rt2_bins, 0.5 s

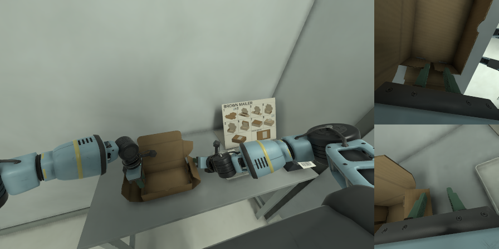R 513 -191 77, 70 18 -69, -1 -96 -26, 50. L 474 105 70, -10 -6 -99, -100 0 10, 34. Base. Head -15 37. Camera 132 -22 627, 77 -20 -61, -25 -97 0

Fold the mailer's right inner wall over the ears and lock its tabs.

0 129 170 128 166 127 128 133 128 128 128 128 128 128 172 128 128 128 128 128
